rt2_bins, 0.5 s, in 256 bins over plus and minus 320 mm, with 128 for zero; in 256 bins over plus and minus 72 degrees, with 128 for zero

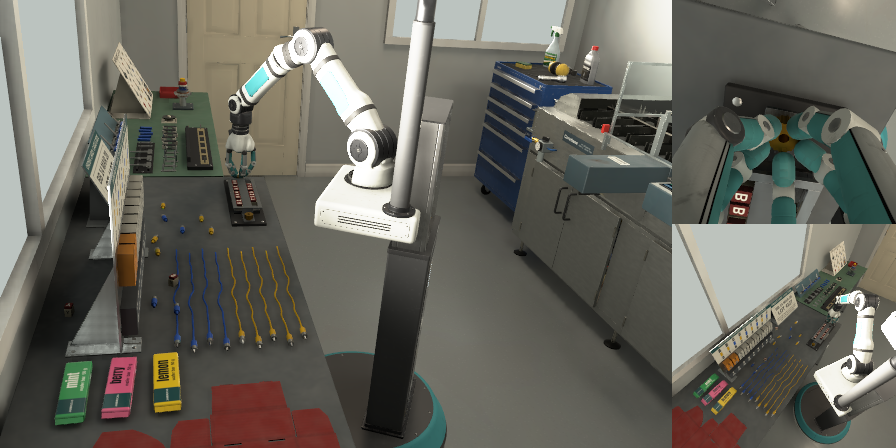R 573 -271 47, 0 1 -100, -97 24 0, 18, tips 0 -17 147, 16 -5 147, 9 14 146, -10 14 146, -18 -7 148. Base. Camera -221 1751 883, 19 -89 -42, -97 -24 8

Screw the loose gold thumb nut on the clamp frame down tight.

0 128 128 129 128 128 216 226 128 128 128 128 128 128 128 128 128 128 128 128 129 129 127 128 128 128
